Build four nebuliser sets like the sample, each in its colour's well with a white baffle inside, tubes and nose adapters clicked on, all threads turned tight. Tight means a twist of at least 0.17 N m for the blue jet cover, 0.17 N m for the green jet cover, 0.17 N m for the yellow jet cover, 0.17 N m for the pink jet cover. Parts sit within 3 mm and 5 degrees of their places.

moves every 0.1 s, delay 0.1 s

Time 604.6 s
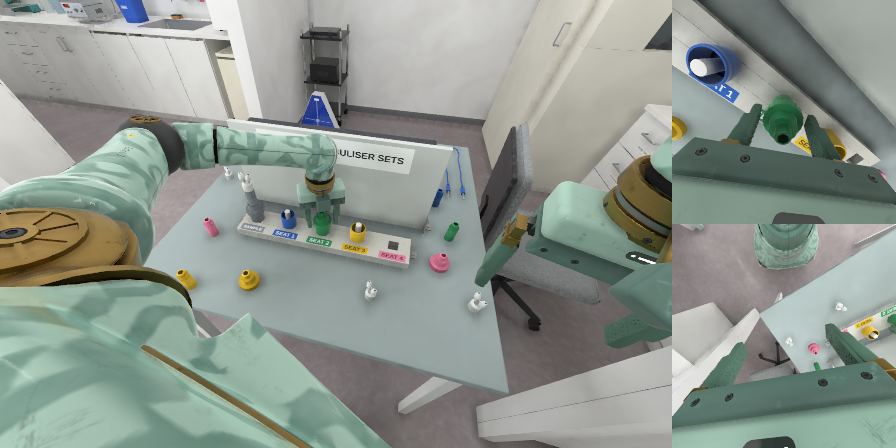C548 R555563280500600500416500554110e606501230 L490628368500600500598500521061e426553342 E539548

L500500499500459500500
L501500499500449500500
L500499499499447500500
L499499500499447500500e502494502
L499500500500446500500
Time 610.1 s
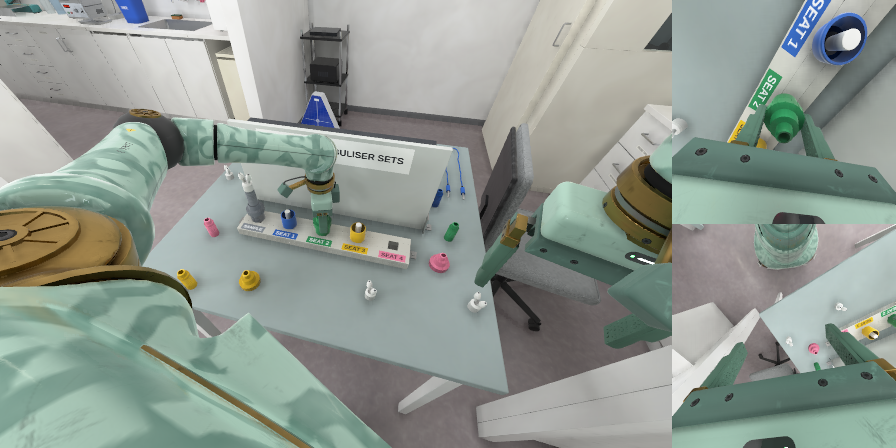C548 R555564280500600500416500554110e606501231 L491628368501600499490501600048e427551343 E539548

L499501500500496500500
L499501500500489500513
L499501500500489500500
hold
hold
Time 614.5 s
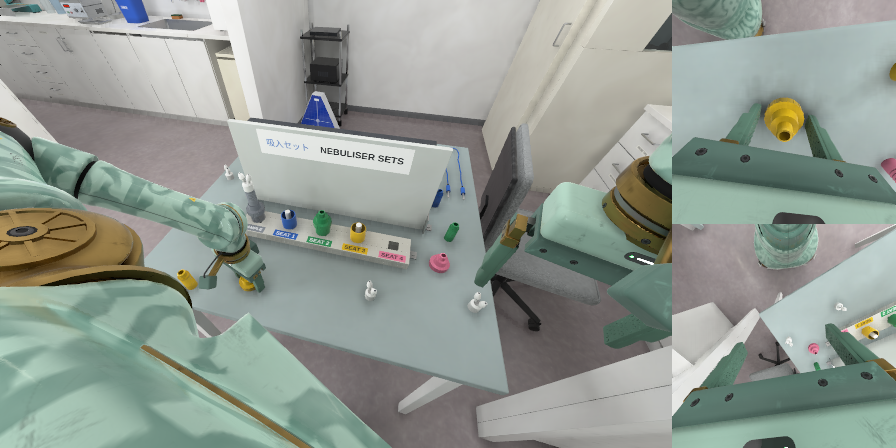C548 R555564280500600500416500554110e606501231 L446642331500600501416500555063e392540320 E539548

hold
hold
hold
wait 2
L500490499
L503481500500499500500
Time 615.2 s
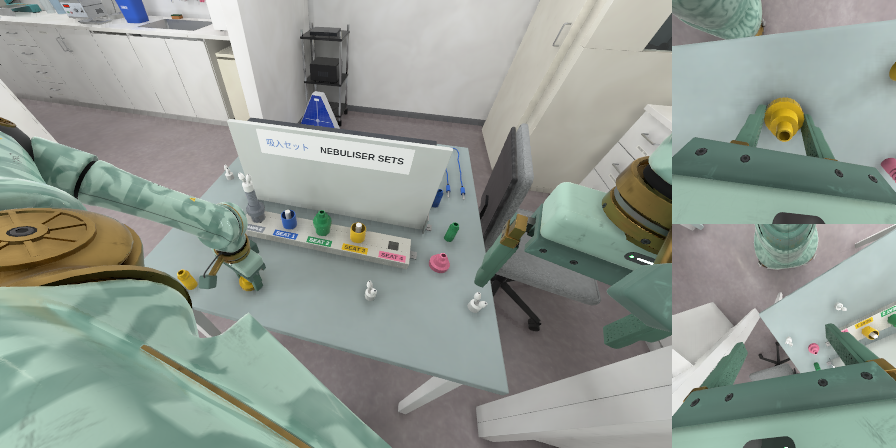C548 R555564280500600500416500554110e606501230 L446642331500600500416500555049e392540320 E539548

L513478505500494500500
L524480511500489500500
L535483516500485500500
L541486518500483500500
L544487518500482499500
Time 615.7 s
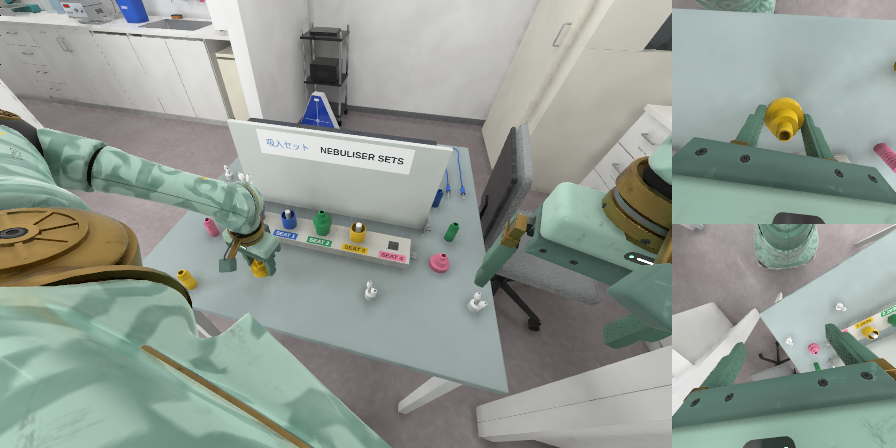C548 R555564280500600500416500554110e606501230 L457632336499600501408499540049e394541322 E539548

L544487519500481499500
L543487519500481499500
L543487519500481500500e536504525
L543487518500481500500e538500524
L544487519500481499500e538500521
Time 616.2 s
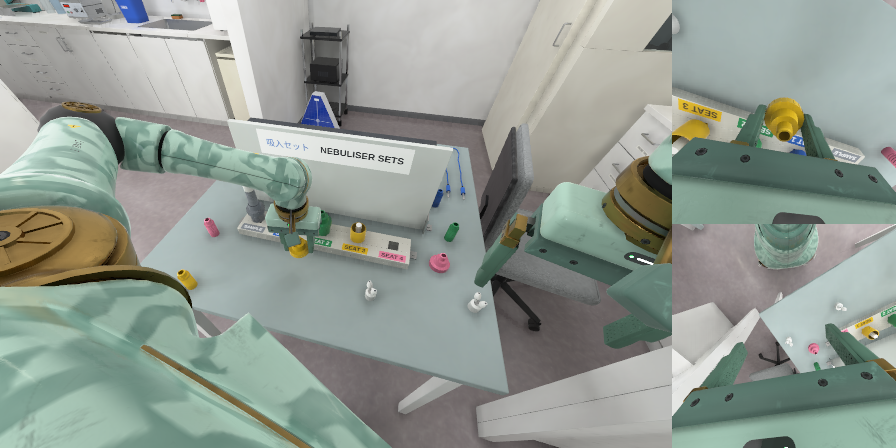C548 R555564280500600500416500554110e606501230 L479626346499600500400499507049e411545336 E539548

L543488518500482499500
L543487518500482499500
L543487519501481500500
L543487519501481499500
L539489517500483499500
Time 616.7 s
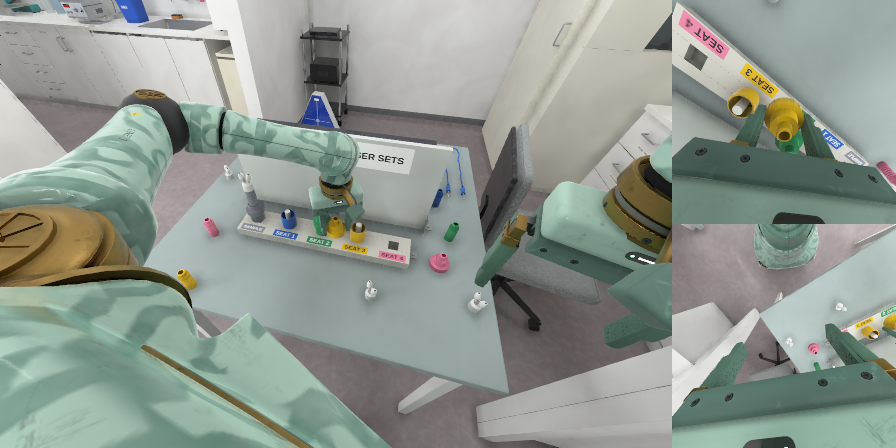C548 R555563280500600500416500554110e606501230 L502619356499600500404499473049e431545345 E539548

L533491514500486499500
L522500509501490500500
L513507505501494500500
L505508502
L501504501
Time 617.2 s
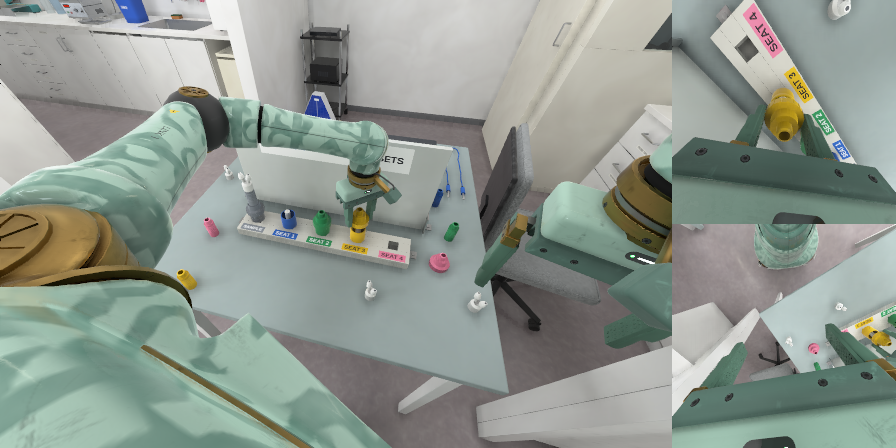C548 R555563280500600500416500554110e606501230 L514619361500600500411500455049e446545348 E539548

hold
hold
L500500499
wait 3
L499505500
L499511500499500501500
